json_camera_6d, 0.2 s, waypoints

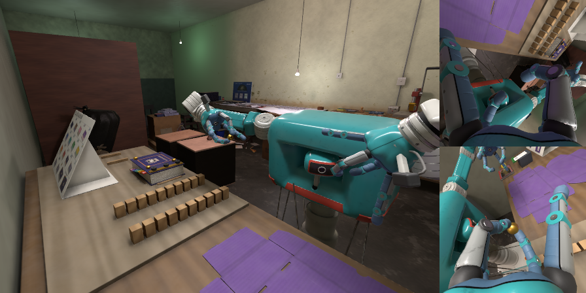R 30 -32 661, 58 59 -56, -46 81 37, 13, tips 0 -13 122, 80 0 120, 0 13 122, -75 0 122. L 248 55 421, -42 54 73, -88 -5 -47, 36, tips 0 25 111, 95 0 110, 0 -25 111, -96 0 109. Base. Camera 410, -1 -95 -30
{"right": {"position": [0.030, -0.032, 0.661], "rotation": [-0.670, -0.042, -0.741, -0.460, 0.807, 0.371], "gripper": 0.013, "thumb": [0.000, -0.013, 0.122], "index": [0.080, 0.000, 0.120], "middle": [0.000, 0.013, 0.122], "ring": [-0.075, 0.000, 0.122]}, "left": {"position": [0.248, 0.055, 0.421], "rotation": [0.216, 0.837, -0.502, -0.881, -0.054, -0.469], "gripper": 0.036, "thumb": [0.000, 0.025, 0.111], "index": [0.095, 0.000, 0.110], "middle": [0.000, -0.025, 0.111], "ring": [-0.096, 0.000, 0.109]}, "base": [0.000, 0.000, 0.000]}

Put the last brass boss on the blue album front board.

{"right": {"position": [-0.006, -0.031, 0.693], "rotation": [-0.650, -0.020, -0.759, -0.524, 0.735, 0.430], "gripper": 0.000, "thumb": [0.000, -0.004, 0.118], "index": [0.084, 0.000, 0.117], "middle": [0.000, 0.002, 0.116], "ring": [-0.075, 0.000, 0.122]}, "left": {"position": [0.263, 0.077, 0.398], "rotation": [0.299, 0.694, -0.655, -0.907, -0.006, -0.421], "gripper": 0.036, "thumb": [0.000, 0.025, 0.111], "index": [0.097, 0.000, 0.108], "middle": [0.000, -0.025, 0.111], "ring": [-0.096, 0.000, 0.109]}, "base": [0.000, 0.000, 0.000]}
